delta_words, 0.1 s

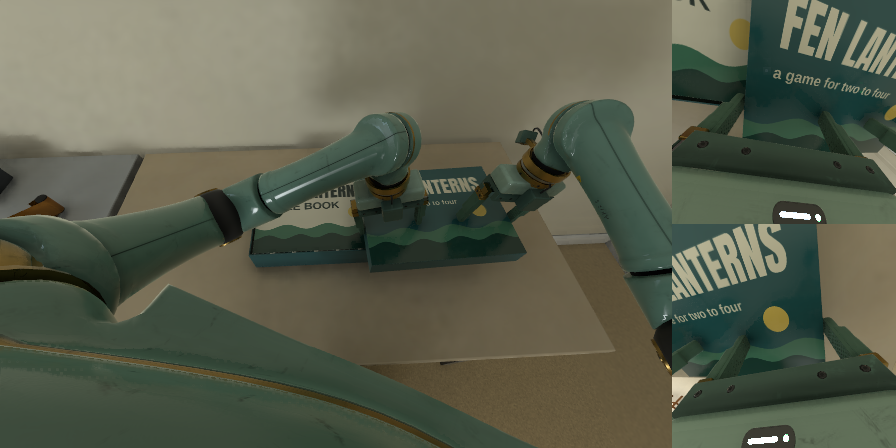R 309 446 299, -17 98 -2, 98 18 8, 103. L 107 448 284, 19 98 1, 98 -19 9, 103. Base. Camera 564, 0 85 53, 100 0 0

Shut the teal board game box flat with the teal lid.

R left 57 away 10 tipleft 2 close 3 L left 46 up 2 away 11 tipright 1 close 3 B500500500
